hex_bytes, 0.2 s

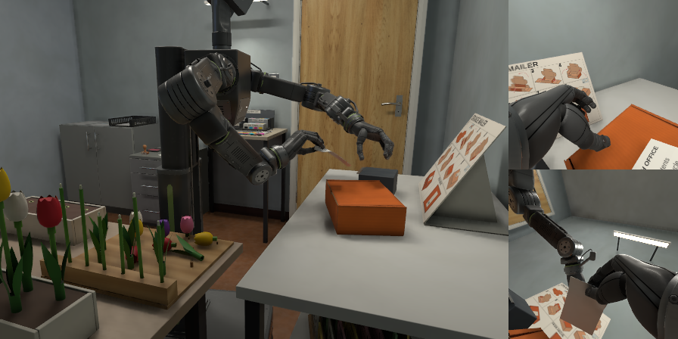R 179 177 1033, 90 29 32, 23 -95 22, 0, tips 13 37 104, 17 46 105, 3 46 105, -10 42 102, -23 43 92. L 335 197 1020, -7 80 -59, -89 21 39, 52, tips 13 -7 105, 18 -72 105, 3 -72 105, -10 -72 102, -23 -75 92. Base. Camera 413, 0 23 97, 100 0 0

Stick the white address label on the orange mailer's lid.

5EC76E88282186C7E0FFF8008008008008008008008008008008008008008008008027FD80E8008008005BB800800800800800800800800800800800800800800800800800800
